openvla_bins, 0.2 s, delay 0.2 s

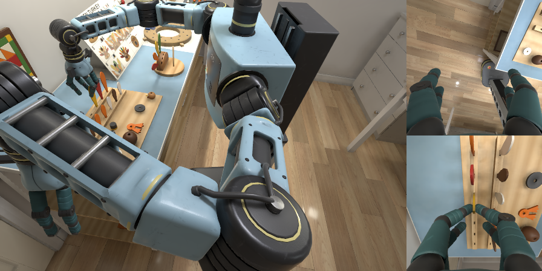R -451 -176 849, -9 65 75, 99 17 -3, 0, tips 18 -8 131, 19 7 131, -19 23 131, -19 -23 131. L -242 105 407, -8 65 76, -10 -76 64, 112, tips 19 66 131, 19 -66 131, -19 -66 131, -19 66 131. Base. Camera 1468, 8 -65 -75

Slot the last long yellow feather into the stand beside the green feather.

145 107 110 124 127 128 0 128 128 128 128 128 128 128 128 128 128 128 128 128 128 128 128 128 128 255 128 128 128 128 128 128 128 128 128 128 128 128 128 128 128
